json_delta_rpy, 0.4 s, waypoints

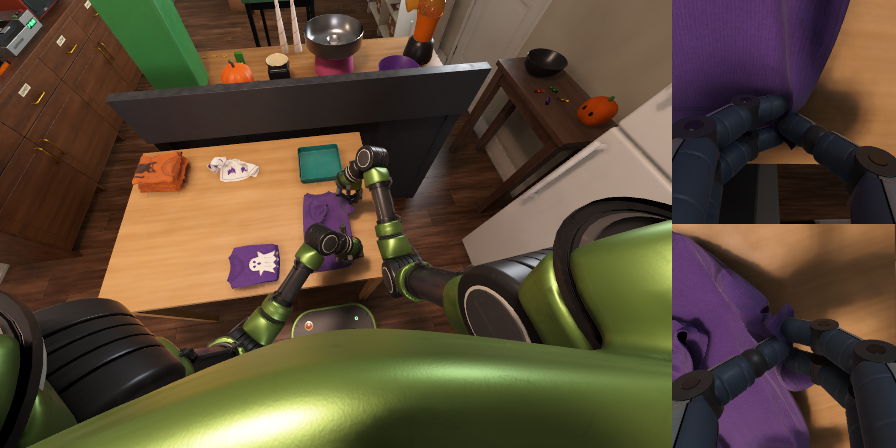R 550 -131 83, 0 -8 -100, -21 -97 8, 0, tips 0 -5 142, 12 7 144, -12 6 144. L 326 -93 37, 0 -7 -100, -2 -100 7, 0, tips 0 5 141, 12 -5 144, -12 -5 144. Base. Camera 94 -10 822, 43 -6 -90, -15 -99 0

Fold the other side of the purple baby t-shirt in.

{"right": {"position": {"x": -2.0, "y": 51.2, "z": 9.5}, "rotation": {"roll": -4.0, "pitch": 1.8, "yaw": 11.6}, "thumb": {"thumb_x": 0.0, "thumb_y": 19.6, "thumb_z": -11.3}, "index": {"index_x": 0.0, "index_y": -17.9, "index_z": -9.1}, "middle": {"middle_x": 0.0, "middle_y": -17.0, "middle_z": -9.0}}, "left": {"position": {"x": 0.5, "y": 16.6, "z": 3.2}, "rotation": {"roll": -5.2, "pitch": -0.1, "yaw": 0.0}, "thumb": {"thumb_x": 0.0, "thumb_y": -19.0, "thumb_z": -11.9}, "index": {"index_x": 0.0, "index_y": 16.9, "index_z": -9.0}, "middle": {"middle_x": 0.0, "middle_y": 16.7, "middle_z": -9.0}}, "base": {"forward": 0.0, "left": 0.1, "turn_left": 0.0}}
